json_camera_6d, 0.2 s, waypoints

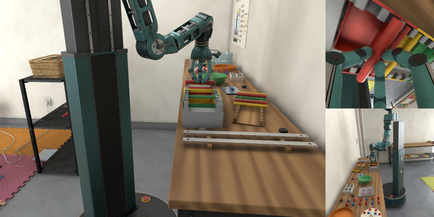R 165 -122 1078, -2 100 6, -10 6 -99, 16, tips 0 -22 152, 11 7 150, -11 6 149. Base. Camera 355, -1 -94 -33
{"arm": {"position": [0.165, -0.122, 1.078], "rotation": [0.995, 0.029, -0.100, -0.102, 0.061, -0.993], "gripper": 0.016, "thumb": [0.000, -0.022, 0.152], "index": [0.011, 0.007, 0.150], "middle": [-0.011, 0.006, 0.149]}, "base": [0.000, 0.000, 0.000]}

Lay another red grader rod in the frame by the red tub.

{"arm": {"position": [0.166, -0.108, 1.082], "rotation": [0.995, 0.030, -0.100, -0.101, 0.060, -0.993], "gripper": 0.001, "thumb": [0.000, -0.010, 0.147], "index": [0.004, 0.003, 0.146], "middle": [-0.005, 0.003, 0.146]}, "base": [0.000, 0.000, 0.000]}
